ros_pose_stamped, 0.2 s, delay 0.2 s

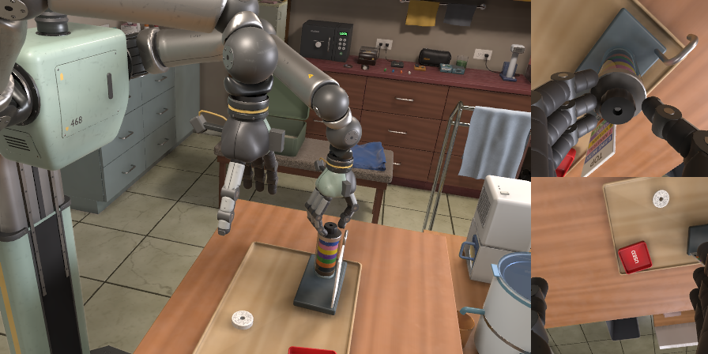R 587 -202 384, 0 0 -100, 0 100 0, 126, tips 0 -75 145, 23 74 147, 0 74 147, -23 74 147. L 674 150 168, 0 0 -100, 78 63 0, 40, tips 0 29 145, 23 -27 147, 0 -28 147, -23 -27 146. Base. Camera 830 -825 760, -29 85 -44, 94 35 6
right_pose: {position: {x: 0.5865, y: -0.2025, z: 0.3839}, orientation: {x: 0.000, y: -1.000, z: 0.000, w: 0.001}}
right_gripper: {position: 0.1261}
right_thumb: {thumb_x: 0.0000, thumb_y: -0.0753, thumb_z: 0.1451}
right_index: {index_x: 0.0230, index_y: 0.0736, index_z: 0.1467}
right_middle: {middle_x: 0.0000, middle_y: 0.0736, middle_z: 0.1467}
right_ring: {ring_x: -0.0230, ring_y: 0.0736, ring_z: 0.1467}
left_pose: {position: {x: 0.6738, y: 0.1498, z: 0.1679}, orientation: {x: 0.430, y: 0.903, z: -0.002, w: 0.001}}
left_gripper: {position: 0.0396}
left_thumb: {thumb_x: 0.0000, thumb_y: 0.0293, thumb_z: 0.1453}
left_index: {index_x: 0.0230, index_y: -0.0269, index_z: 0.1466}
left_middle: {middle_x: 0.0000, middle_y: -0.0280, middle_z: 0.1468}
left_ring: {ring_x: -0.0230, ring_y: -0.0275, ring_z: 0.1464}
base: {forward: 0.0000, left: 0.0000, turn_left: 0.000}

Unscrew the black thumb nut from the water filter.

right_pose: {position: {x: 0.5868, y: -0.2024, z: 0.3835}, orientation: {x: 0.000, y: -1.000, z: 0.000, w: 0.000}}
left_pose: {position: {x: 0.6740, y: 0.1503, z: 0.1674}, orientation: {x: 0.769, y: 0.639, z: 0.000, w: 0.001}}
left_gripper: {position: 0.0395}
left_thumb: {thumb_x: 0.0000, thumb_y: 0.0292, thumb_z: 0.1452}
left_index: {index_x: 0.0230, index_y: -0.0267, index_z: 0.1468}
left_middle: {middle_x: 0.0000, middle_y: -0.0281, middle_z: 0.1469}
left_ring: {ring_x: -0.0230, ring_y: -0.0276, ring_z: 0.1464}
base: {forward: 0.0001, left: 0.0000, turn_left: 0.000}
